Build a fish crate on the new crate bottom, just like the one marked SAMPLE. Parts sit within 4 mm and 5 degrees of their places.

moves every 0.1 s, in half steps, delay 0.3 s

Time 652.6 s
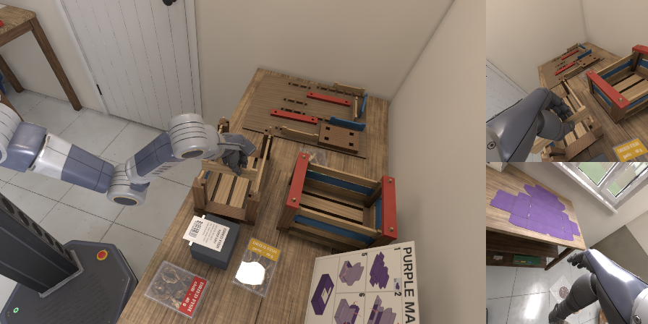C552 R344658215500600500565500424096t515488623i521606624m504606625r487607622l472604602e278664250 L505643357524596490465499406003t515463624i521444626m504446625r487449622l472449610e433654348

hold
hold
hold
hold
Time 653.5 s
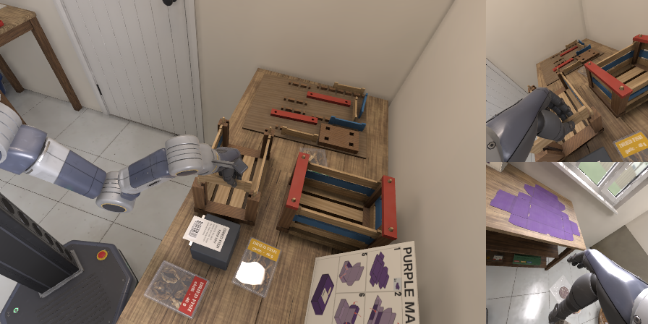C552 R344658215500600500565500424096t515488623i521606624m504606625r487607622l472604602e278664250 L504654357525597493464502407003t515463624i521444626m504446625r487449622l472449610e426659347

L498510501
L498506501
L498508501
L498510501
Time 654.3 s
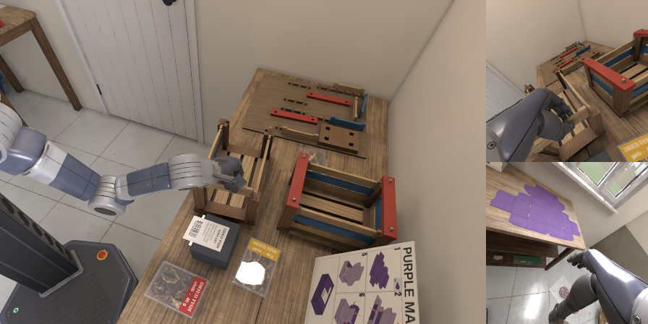C552 R344658215500600500565500424096t515488623i521606624m504606625r487607622l472604602e278664250 L505661357526596497463507407003t515463624i521444626m505446625r488449622l472449610e421662347

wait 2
L496526501
L496554501
L499572503
L499580503
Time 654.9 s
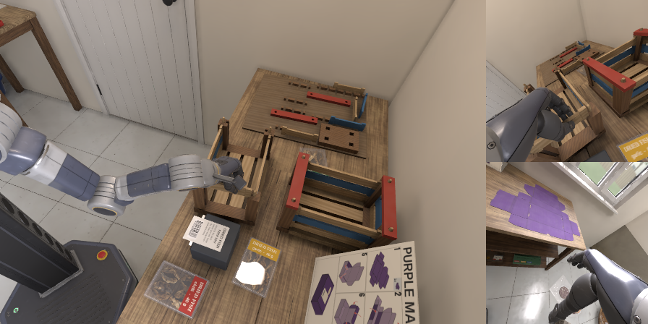C552 R344657215500600500565500424096t515488623i521606624m504606625r487607622l472604602e278664250 L505664357526596496463507407003t515463624i521444626m505446625r488449622l472449610e419663346

L498584501499502498500t499484495i499511496r500504498e456518503
L498578501
L496564501501500497500
L496546501
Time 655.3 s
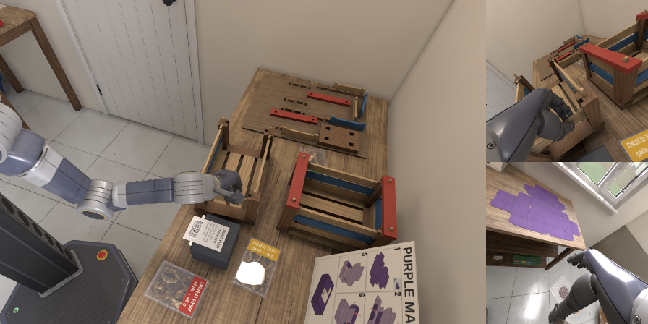C552 R344658215500600500565500424096t515488623i521606624m504606625r487607622l472604602e278664250 L505681357526596496462507408003t515463624i521444626m505446625r488450622l472449610e411667346

L498522501
hold
hold
Lt500488496i499508497m500502499r501502499
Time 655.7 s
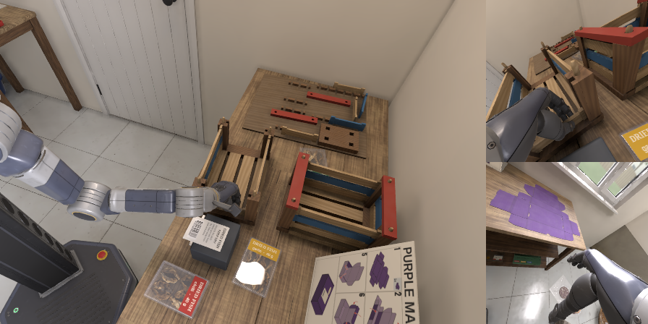C552 R344658215500600500565500424096t515488623i521606624m504606625r487607622l472604602e278664250 L505691357528596497463508408003t515463625i521445626m505446625r487450622l472449610e406669346

Lt500496499i500503499m500501500r500501500
Lt500501500i500499500m500499500r500499500l500499500
Lt500502500i500498500m500498500r500498500l500497500
Lt500503500i500497500m500496500r500496500l500496500
Lt500504500i500496500m500495500r500495500l500495500
Lt500504500i500495500m500494500r500490500l500489500
Lt500502500i500497500l499491500
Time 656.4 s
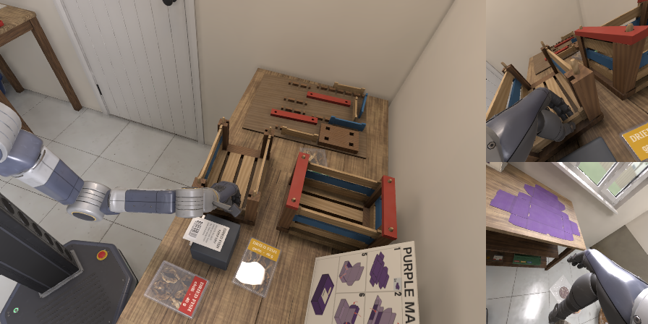C552 R344658215500600500565500424096t515488623i521606624m504606625r487607622l472604602e278664250 L505691357527596497463508408008t515466625i521442626m505444625r487448622l472446610e406669346

Ll500494500
Lt500499500l500498500
Lm499500500
hold
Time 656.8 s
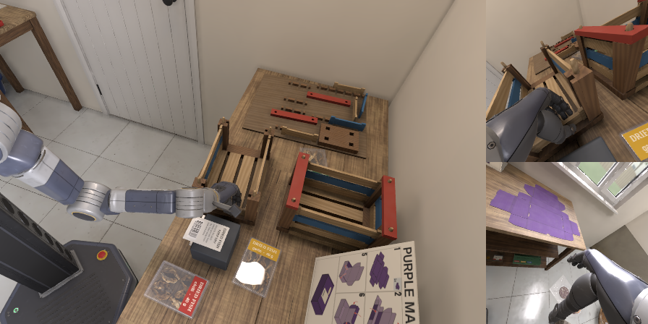C552 R344658215500600500565500424096t515488623i521606624m504606625r487607622l472604602e278664250 L505691357527596497463508408016t515469625i521438626m505439625r487438622l472436610e406669346

hold
L498472501
L498444501
L498426501
L498418501
L498414501
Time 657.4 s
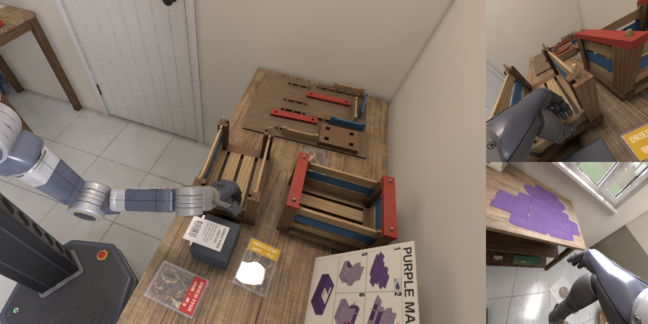C552 R344657215500600500565500424096t515488623i521606624m504606625r487607622l472604602e278664250 L505686357528596497463508408015t515469625i521438626m504439625r487438622l472436610e408668346

L500414500e545478510
L501412502498504501500e549474515
L505412507499512503500
L517422515502536506500
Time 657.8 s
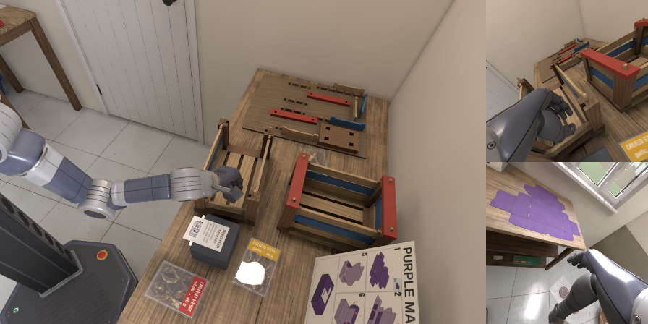C552 R344658215500600500565500424096t515488623i521606624m504606625r487607622l472604602e278664250 L505667357528596497463508408015t515468625i521438626m504439625r487438622l472436610e416664347

L528436521504558511500
L535452527505570513500
L537464528507576512500
L536468526508578510500
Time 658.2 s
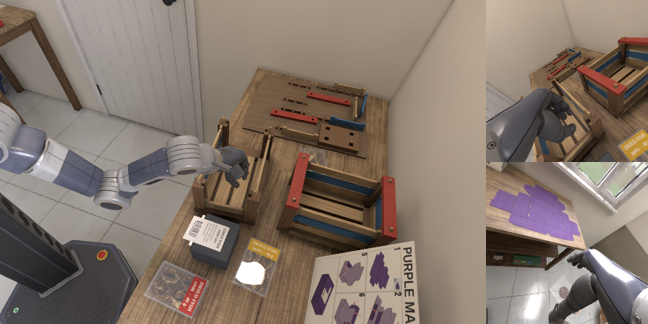C552 R344658215500600500565500424096t515488623i521606624m504606625r487607622l472604602e278664250 L508651359521597492440506420015t515468625i521438626m504439625r487438622l472436610e427658351

L536468524509578507500t500499500i500501500r500501500l500501500e531456550
L536468524511578506500
L536472524512576504500
L535486523513574501500
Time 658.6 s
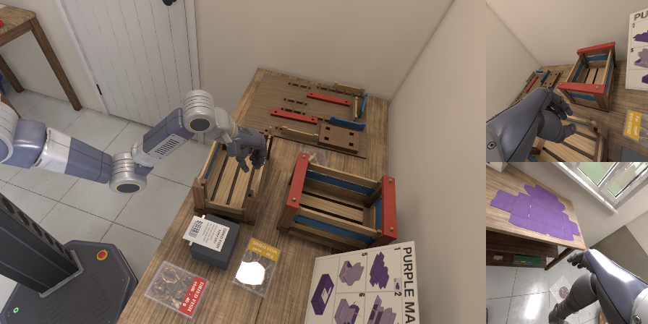C552 R345657215500600500565500424096t515488623i521606624m504606625r487607622l472604602e278664250 L516643365507599490406503467015t515468625i521438626m504439625r487438622l472436610e434649361

L532504521513568501500
L520528513509546501500
L507544506502522499500
L499532503
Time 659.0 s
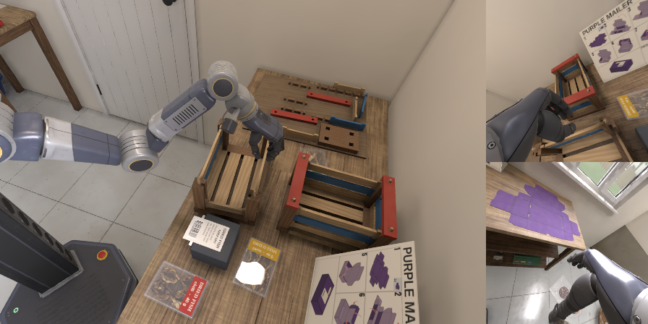C552 R345657215500600500565500424096t515488623i521606624m504606625r487607622l472604602e278664250 L524640370500600498402500522014t515468625i521439626m504439625r487439622l472437610e441637369

hold
hold
hold
hold
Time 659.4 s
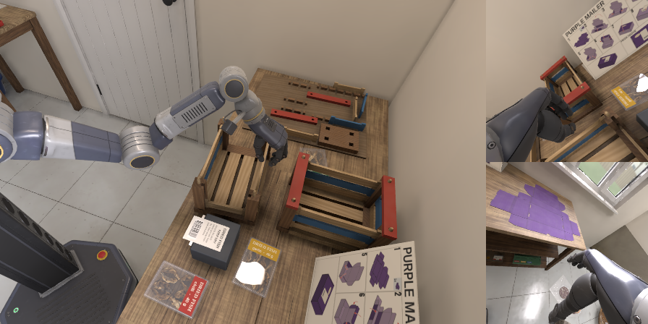C552 R345657215500600500565500424096t515488623i521606624m504606625r487607622l472604602e278664250 L525647371500600499405500532014t515468625i521439626m504439625r487439622l472437610e440638369

B499503500
B497507499
B495512498
L500500504500500500500 B493517497
B491522496
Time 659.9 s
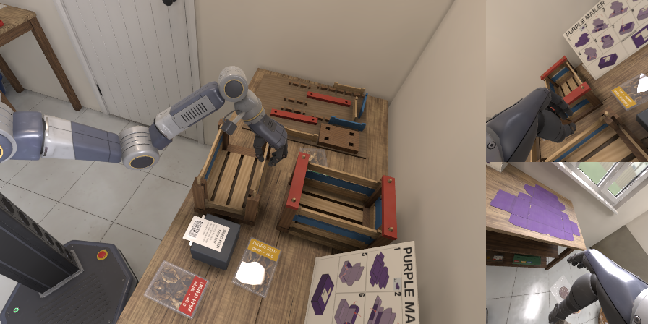C552 R345658216500600500565500424096t515488623i521606624m504606625r487607622l472604602e278664251 L526646371500600499405501531014t515468625i521439626m504439625r487439622l472437610e440638370

B488527495
B487532494
B485536493
B483540493
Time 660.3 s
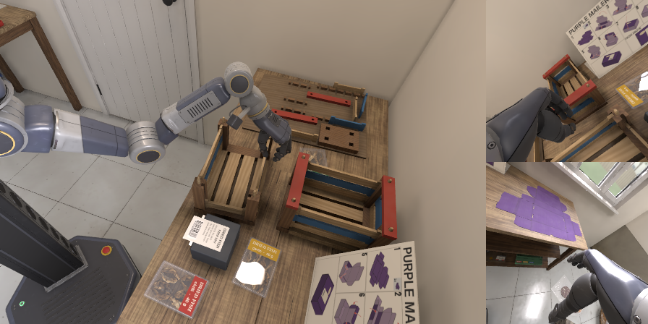C552 R348658224500600500564500423096t515488623i521606624m504606625r487607622l472604602e282664261 L530646377500600500405500532014t515468625i521439626m504439625r487439622l472437610e445638378

B482543492
B481547492
L498500501 B479551491
B477555490
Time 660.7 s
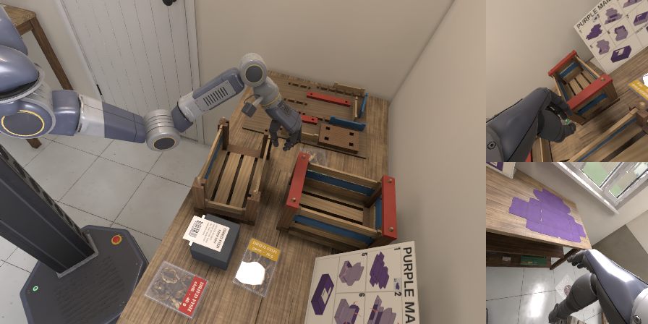C552 R354658239500600500563500422096t515488623i521606624m504606625r487607622l472604602e289664278 L539646389500600500406500534014t515468625i521439626m504439625r487439622l472437610e455638392

B476557490
B475560490
B475562489
B474564488
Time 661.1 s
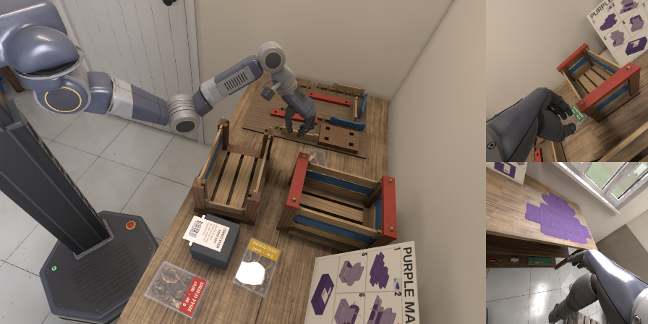C552 R363658261500600500560500420096t515488623i521606624m504606625r487607622l472604602e299664303 L553646405500600500407500537014t515468625i521439626m504439625r487439622l472437610e469638411

B473565488
B472567488
B472567488
B472568488
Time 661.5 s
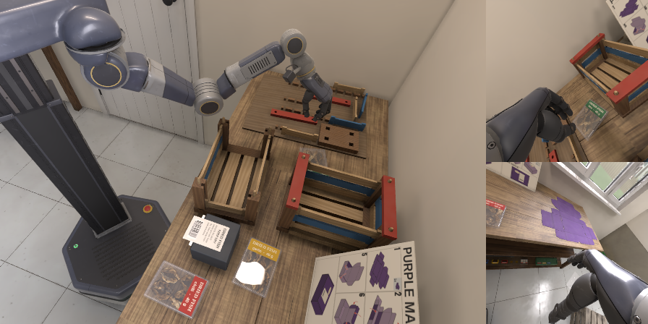C552 R374658286500600500557500418096t515488623i521606624m504606625r487607622l472604602e313664331 L569647424500600500408500540014t515468625i521439626m504439625r487439622l472437610e486638433

B472568488
B473568488
B473567488
B473566488
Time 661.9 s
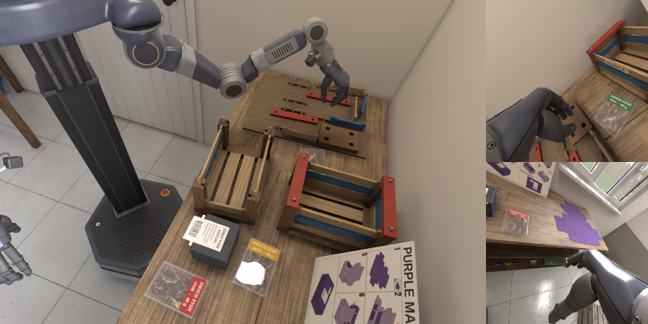C552 R388657314500600500554500416096t515488623i521606624m504606625r487607622l472604602e328664360 L588647444500600499410500544014t515468625i521439626m504439625r487439622l472437610e505638457

B473564489
B474562489
B475560489
B476558490
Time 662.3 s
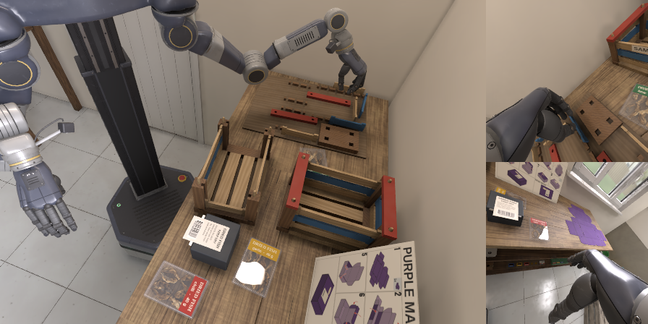C552 R402657340500600500551500414096t515488623i521606624m504606625r487607622l472604602e344664388 L607647463500600499412500547014t515468625i521439626m504439625r487439622l472437610e524638478

B477555490
B479552491
B480549491
B481545492
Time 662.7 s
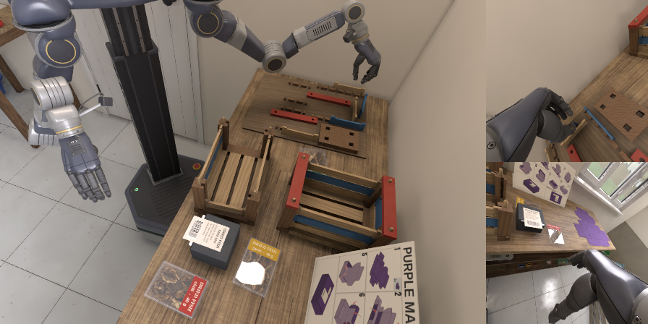C552 R416657363500600500548500413096t515488623i521606624m504606625r487607622l472604602e359664412 L624647479500600499413500550014t515468625i521439626m504439625r487439622l472437610e542638496

B483541493
B485536494
B487532494
B488528495
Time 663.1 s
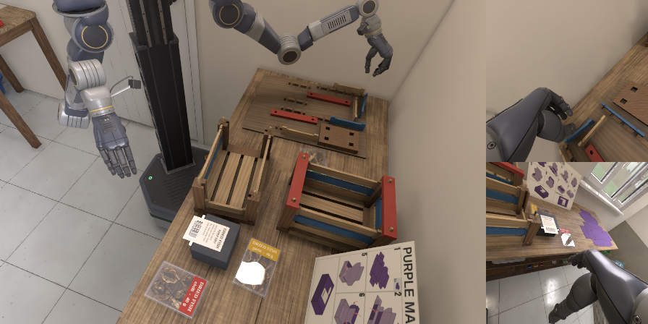C552 R427657381500600500546500411096t515488623i521606624m504606625r487607622l472604602e371664431 L639647492500600499415500552014t515468625i521439626m504439625r487439622l472437610e556638511

B490523496
B492518497
B495514497
B497509498
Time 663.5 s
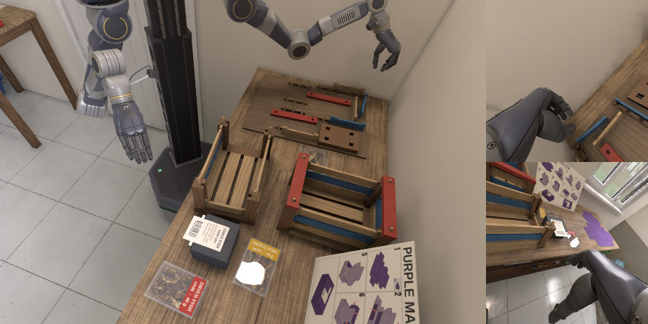C552 R435657392500600500545500411096t515488623i521606624m504606625r487607622l472604602e379664443 L648647499500600499415500553014t515468625i521439626m504439625r487439622l472437610e565638519

hold
hold
hold
hold
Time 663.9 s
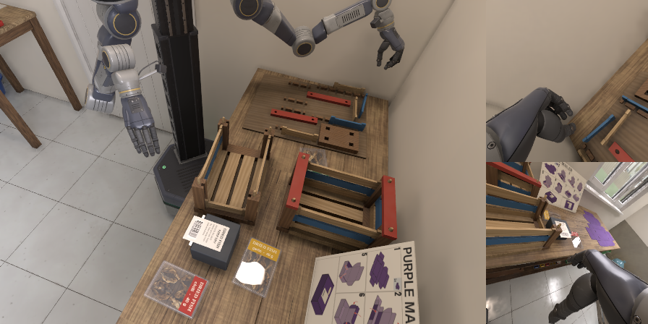C552 R438657397500600500544500410096t515488623i521606624m504606625r487607622l472604602e382664446 L652647502500600499416500554014t515468625i521439626m504439625r487439622l472437610e568638522

hold
hold
hold
hold
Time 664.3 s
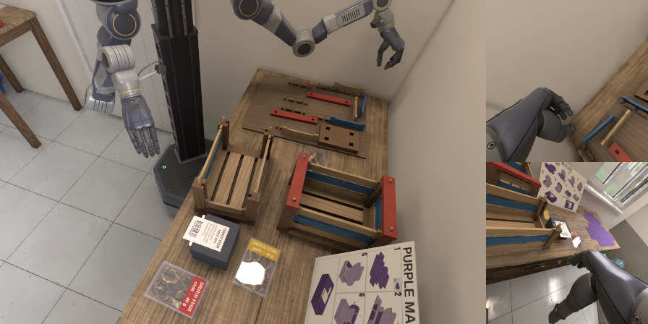C552 R438658396500600500544500410096t515488623i521606624m504606625r487607622l472604602e382664446 L652647502500600499416500554014t515468625i521439626m504439625r487439622l472437610e568638522

L497520497
L495550493
L496582489500502500500
L497604486
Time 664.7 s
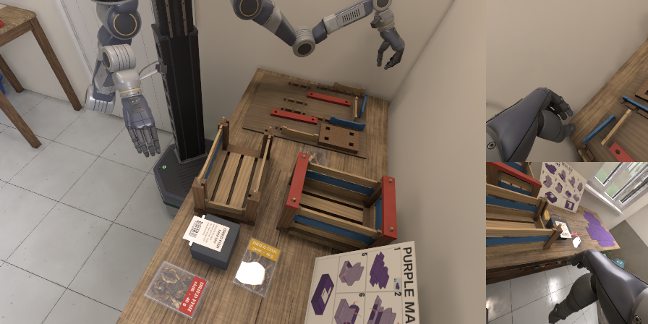C552 R438657396500600500544500410096t515488623i521606624m504606625r487607622l472604602e382664446 L652647502500600499416501554014t515468625i521439626m504439625r487439622l472437610e568639522

L497616486
L495612487
L494590491
L496562495499502498500
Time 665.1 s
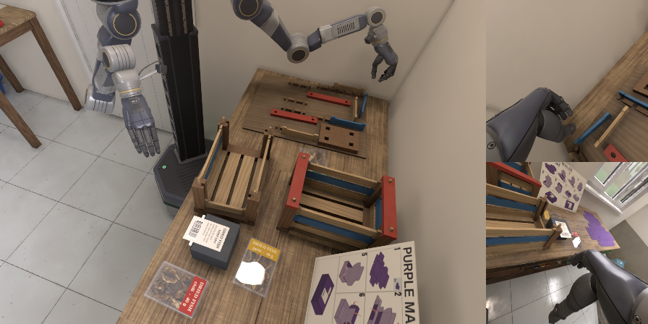C552 R438657396500600500544500410096t515488623i521606624m504606625r487607622l472604602e382664446 L652667499500600499416500555014t515468625i521439626m504439625r487439622l472437610e561648519

L497530497
L497508499500500500500
hold
hold
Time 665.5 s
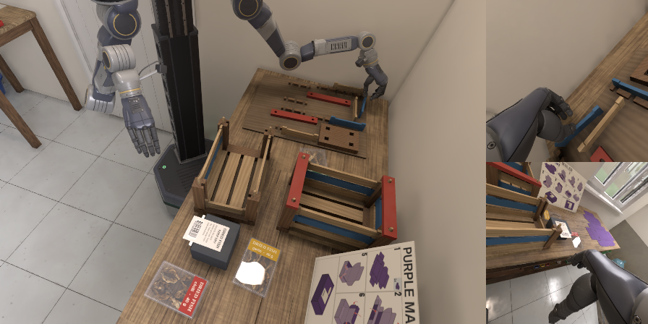C552 R438657396500600500544500410096t515488623i521606624m504606625r487607622l472604602e382664446 L651685497500600499417500555014t515468625i521439626m504439625r487439622l472437610e556653517

hold
L496518506
L495538509
L496548506500498500500
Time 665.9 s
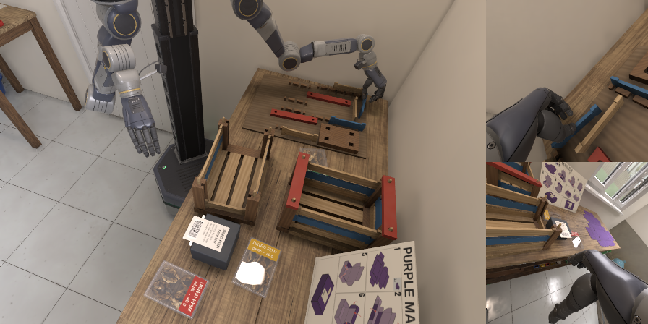C552 R438657396500600500544500410096t515488623i521606624m504606625r487607622l472604602e382664446 L651685497500600499417500555014t515468625i521439626m504439625r487439622l472437610e557653517

L499542503
L498524501
hold
hold
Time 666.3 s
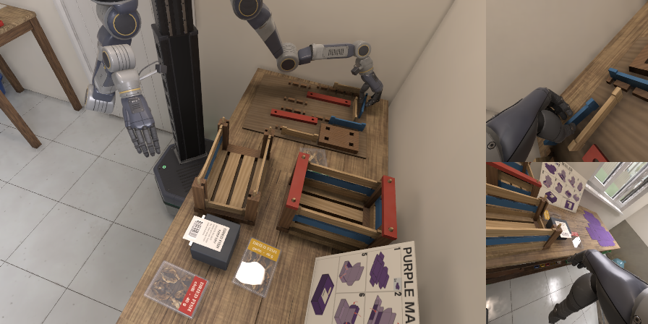C552 R438657396500600500544500410096t515488623i521606624m504606625r487607622l472604602e382664446 L651695498500600499416500555014t515468625i521439626m504439625r487439622l472437610e555655517

Lt500494500i500506500m500504500r500505500l500506500
L498500501m500505500
Lt500493499i500507499m500505500r500506500l501507499
Lt500498499i500502499m500505500r500506500l501506499
Lm500505500r500506500
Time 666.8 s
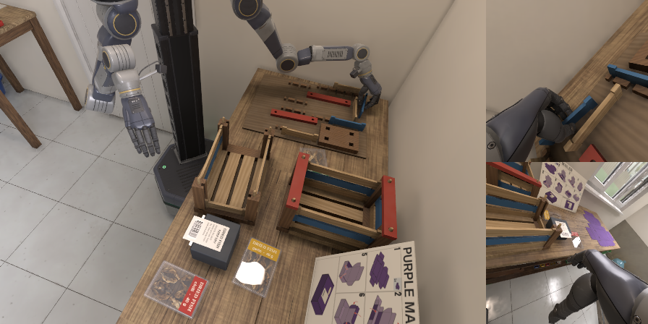C552 R438657396500600500544500410096t515488623i521606624m504606625r487607622l472604602e382664446 L651696498500600500416500555010t515465625i521441626m504440625r487441622l472440610e554655517

Lm500503500
Lt500491497i499505498m500500499r500503500l500502500
Lt501484495i499508497m501501498r501502499
Lt501479493i499511497m501503498r501503499
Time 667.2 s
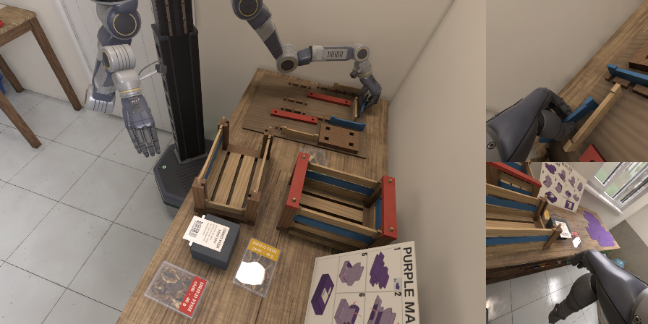C552 R438657396500600500544500410096t515488623i521606624m504606625r487607622l472604602e382664446 L651696498500600500416500555006t515465625i521443626m504446626r487448622l473447609e554655517

Lt501481493
Li499512496
Lt501483494m500504498r500504498
hold
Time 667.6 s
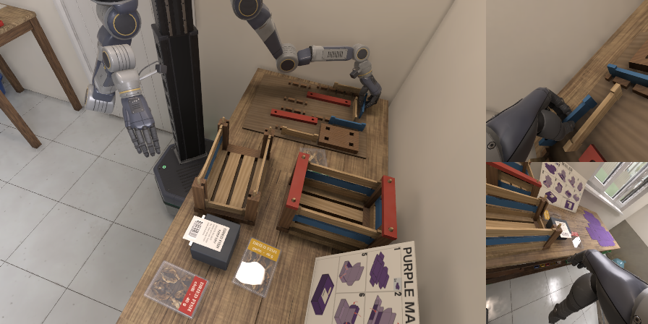C552 R438657396500600500544500410096t515488623i521606624m504606625r487607622l472604602e382664446 L651696498500600500416500555003t516462624i521443626m504445625r488449622l473448609e554655517

hold
L496472501
L496444500
L491424495500502500500e510490509
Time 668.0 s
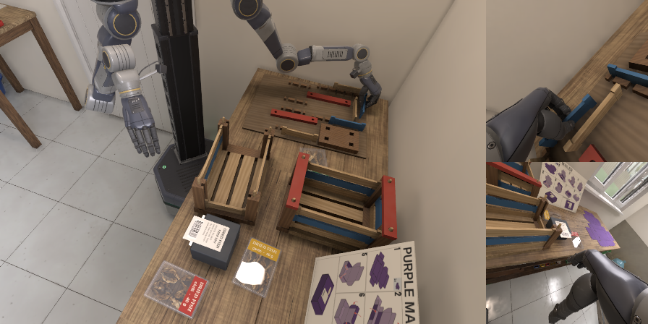C552 R438657396500600500544500410096t515488623i521606624m504606625r487607622l472604602e382664446 L651696498500600499416500555003t516462625i520443626m504446625r487449622l473448609e554655517

L484418487500504500500e508490510
L466420470500510500500
L446430453500514500500
L426448435500518500500
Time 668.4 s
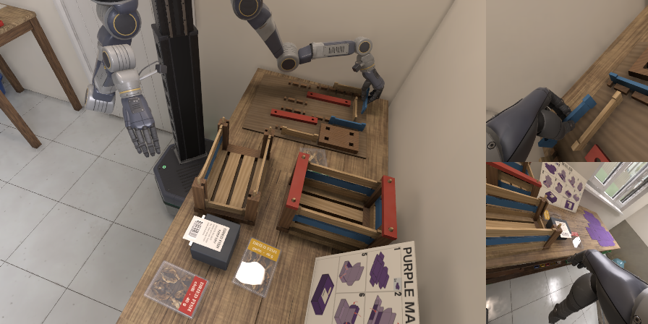C552 R438657396500600500544500410096t515488623i521606624m504606625r487607622l472604602e382664446 L650684497500600500417500555003t516462625i520443626m504446625r487450622l473448609e556653518

L413464423500522500500
L404474416500526500500
L403480414498526501500
L403482414498526501500
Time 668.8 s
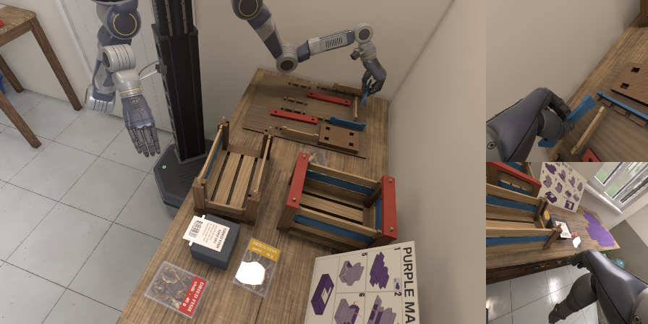C552 R438658396500600500544500410096t515488623i521606624m504606625r487607622l472604602e382664446 L637670486501600500424501564003t516462625i520443626m504446625r487450622l473448609e552657515

L402480412498526501500
L402480412499526503500e483512485
L403480414501526502500t500482493r501502499
L405480413500526500500
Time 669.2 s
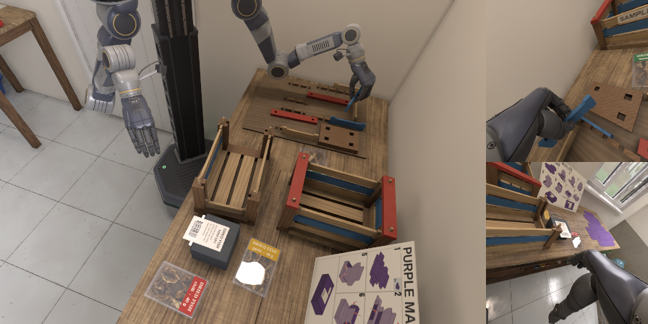C552 R438658396500600500544500410096t515488623i521606624m504606625r487607622l472604602e382664446 L616666467502600499437502578003t516462625i520443626m504446625r487450622l473448609e545662511

L405480413498526501500
L405480415498524501500
L405480415498524501500
L404480416498526501500
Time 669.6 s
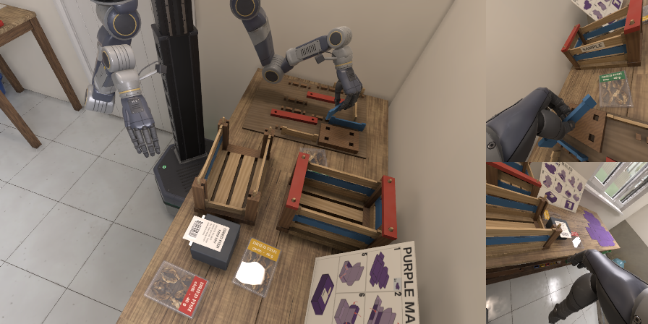C552 R438657396500600500544500410096t515488623i521606624m504606625r487607622l472604602e382664446 L595661448502600499454502589003t516462624i520443626m504446625r488449622l473448609e542664506

L404478416498526501500e514488466
L406478417500524500500
L406480417498524501500
L405480415498526501500t499483494i500512495m500502499
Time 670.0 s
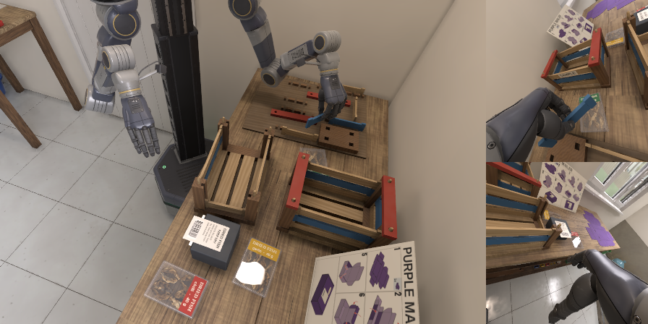C552 R438658396500600500544500410096t515488623i521606624m504606625r487607622l472604602e382664446 L574657429501600498471502596003t516462624i520443626m504446625r488449622l473448609e544662499

L405480415498526501500
L405478415498524501500
L406478417498524501500
L406480417497524499500e503462432
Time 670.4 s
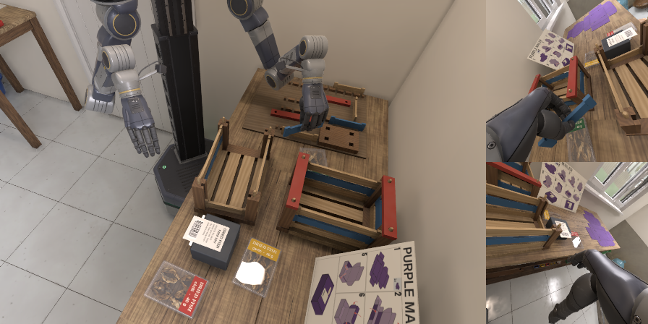C552 R438658396500600500544500410096t515488623i521606624m504606625r487607622l472604602e382664446 L554653410501600498490502599003t516462624i521443626m504446625r488449622l473448609e547657487

L406480417497524499500
L406478417498524501500
L406478417498526501500
L405480415496526501500
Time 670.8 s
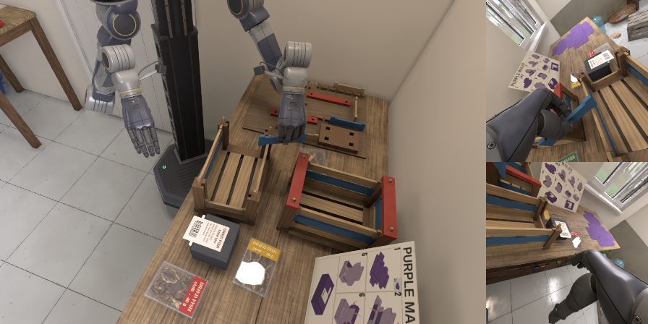C552 R438658396500600500544500410096t515488623i521606624m504606625r487607622l472604602e382664446 L533648391501600497509503600003t515463625i521444626m504446625r488449622l473448609e547649471

L408482416496524501500
L412490421496522501500
L421504428498520501500
L448530452498514501500
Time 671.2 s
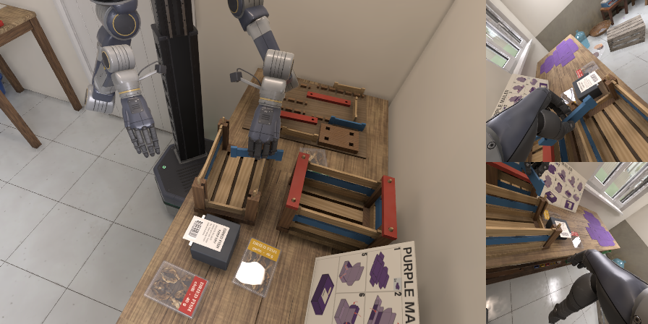C552 R438658396500600500544500410096t515488623i521606624m504606625r487607622l472604602e382664446 L512644372500600497528503596003t515463625i521444626m504446625r487449622l473448609e540638454

L476554477496508500500
L495560493e497524514
L503550501498500501500
L503528503
